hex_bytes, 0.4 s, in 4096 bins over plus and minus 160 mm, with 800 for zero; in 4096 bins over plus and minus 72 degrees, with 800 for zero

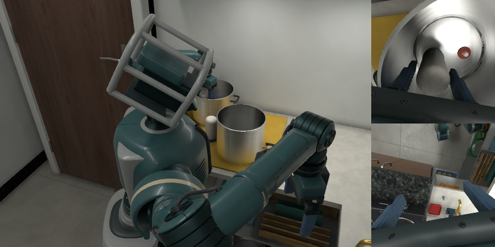R 217 598 520, 0 100 0, -4 0 100, 110. L 54 850 1419, 0 100 1, 73 1 -68, 61. Base. Camera 951, -2 57 82, 100 4 0

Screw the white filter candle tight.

8008008008008008000008018008008007F6308723800800800
